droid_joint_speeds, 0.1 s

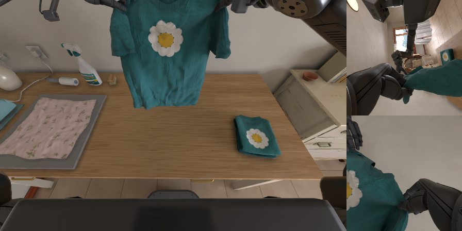R joints 99 52 -64 122 49 -67 57, 543 -114 1306, 62 21 -75, 71 25 66, 0, tips 13 36 105, 19 43 106, 3 40 105, -10 38 102, -23 40 92. L joints 122 50 -107 79 -2 67 54, 544 134 1306, 50 -70 -52, 66 69 -30, 0, tips 14 -30 106, 18 -42 106, 3 -41 107, -10 -38 102, -23 -39 92. Torso joints 743. Base. Head 0 54. Camera 126 0 1403, 58 0 -81, 0 -100 0

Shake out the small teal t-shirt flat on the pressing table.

[-0.12, -0.10, -0.05, -0.22, -0.13, 0.17, -0.07, 1.00, 0.000, 0.000, 0.000, 0.000, 0.000, 0.000, 0.000, 0.000, 0.000, 0.000, 0.000, 0.000, 0.000, 0.000, 0.000, -0.18, -0.18, 0.03, -0.33, 0.05, 0.02, -0.03, 1.00, 0.000, 0.000, 0.000, 0.000, 0.000, 0.000, 0.000, 0.000, 0.000, 0.000, 0.000, 0.000, 0.000, 0.000, 0.000, 0.000, 0.000, 0.000, 0.00, 0.00, 0.00]
